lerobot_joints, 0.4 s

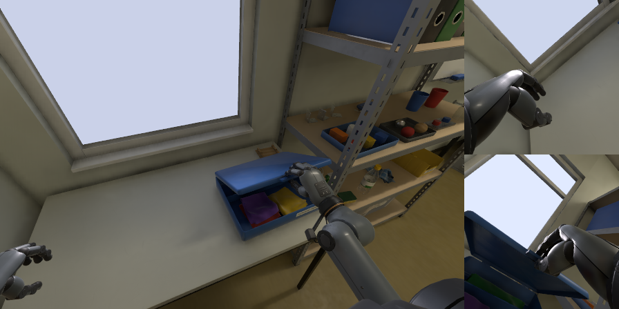R joints -37 19 8 135 40 -6 -16, 465 -372 1035, 83 0 -56, 56 1 83, 7, tips 17 35 124, 24 57 125, 6 60 124, -14 58 120. L joints -20 16 6 139 23 -65 -2, 463 319 995, 30 -4 -95, -95 11 -30, 40, tips 16 -19 123, 26 -75 125, 6 -75 125, -15 -75 121. Torso joints 735. Base. Head -22 40. Camera 129 -32 1500, 71 -29 -64, -38 -93 0
{"right_j1.pos": -37.4, "right_j2.pos": 19.2, "right_j3.pos": 7.8, "right_j4.pos": 134.9, "right_j5.pos": 39.8, "right_j6.pos": -6.0, "right_j7.pos": -16.2, "right_grip.pos": 8, "right_thumb_x.pos": 16.6, "right_thumb_y.pos": 34.8, "right_thumb_z.pos": 123.9, "right_index_x.pos": 24.4, "right_index_y.pos": 57.0, "right_index_z.pos": 124.6, "right_middle_x.pos": 5.6, "right_middle_y.pos": 60.4, "right_middle_z.pos": 124.0, "right_ring_x.pos": -13.5, "right_ring_y.pos": 57.6, "right_ring_z.pos": 120.1, "left_j1.pos": -20.1, "left_j2.pos": 16.2, "left_j3.pos": 6.1, "left_j4.pos": 139.0, "left_j5.pos": 23.2, "left_j6.pos": -64.7, "left_j7.pos": -2.3, "left_grip.pos": 41, "left_thumb_x.pos": 16.2, "left_thumb_y.pos": -18.9, "left_thumb_z.pos": 123.2, "left_index_x.pos": 26.1, "left_index_y.pos": -75.2, "left_index_z.pos": 124.8, "left_middle_x.pos": 5.6, "left_middle_y.pos": -75.2, "left_middle_z.pos": 124.6, "left_ring_x.pos": -15.1, "left_ring_y.pos": -75.1, "left_ring_z.pos": 121.1, "t1.pos": 735.4, "forward.pos": 0.0, "left.pos": 0.0, "turn_left.pos": 0.0, "pan.pos": -22.1, "tilt.pos": 40.0}

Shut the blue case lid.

{"right_j1.pos": -42.3, "right_j2.pos": 29.4, "right_j3.pos": 0.1, "right_j4.pos": 126.6, "right_j5.pos": 42.6, "right_j6.pos": 18.1, "right_j7.pos": -16.6, "right_grip.pos": 0, "right_thumb_x.pos": 17.2, "right_thumb_y.pos": 46.7, "right_thumb_z.pos": 120.1, "right_index_x.pos": 24.4, "right_index_y.pos": 51.4, "right_index_z.pos": 122.7, "right_middle_x.pos": 5.6, "right_middle_y.pos": 57.4, "right_middle_z.pos": 123.1, "right_ring_x.pos": -13.7, "right_ring_y.pos": 57.5, "right_ring_z.pos": 120.0, "left_j1.pos": -20.1, "left_j2.pos": 16.2, "left_j3.pos": 6.1, "left_j4.pos": 139.0, "left_j5.pos": 23.1, "left_j6.pos": -64.7, "left_j7.pos": -2.3, "left_grip.pos": 42, "left_thumb_x.pos": 16.3, "left_thumb_y.pos": -18.7, "left_thumb_z.pos": 123.2, "left_index_x.pos": 26.4, "left_index_y.pos": -75.2, "left_index_z.pos": 124.8, "left_middle_x.pos": 5.6, "left_middle_y.pos": -75.6, "left_middle_z.pos": 124.5, "left_ring_x.pos": -15.5, "left_ring_y.pos": -75.1, "left_ring_z.pos": 121.1, "t1.pos": 735.3, "forward.pos": 0.0, "left.pos": 0.0, "turn_left.pos": 0.0, "pan.pos": -22.1, "tilt.pos": 40.0}
